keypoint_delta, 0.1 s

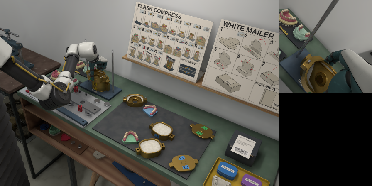R -193 806 1253, -1 100 0, 32 0 95, 78, tips 15 -1 125, 24 93 126, 6 91 125, -10 42 56, -22 41 51. Base. Camera 934, 3 59 80, 100 -5 0

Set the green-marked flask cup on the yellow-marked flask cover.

R508509535498500516505500482t502547494i498475499m500476495r500500501l501500501 B500500500
